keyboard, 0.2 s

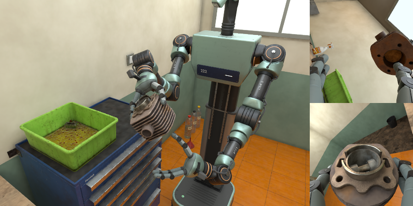R -16 333 608, 11 43 -89, -73 64 22, 112, tips 0 -61 148, 12 68 146, -12 68 146. L 43 497 570, -87 -48 -9, 41 -83 38, 126, tips 0 75 145, 12 -74 147, -12 -74 147. Camera 1651, 0 46 89, 100 -1 0

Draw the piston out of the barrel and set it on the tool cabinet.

R> x15
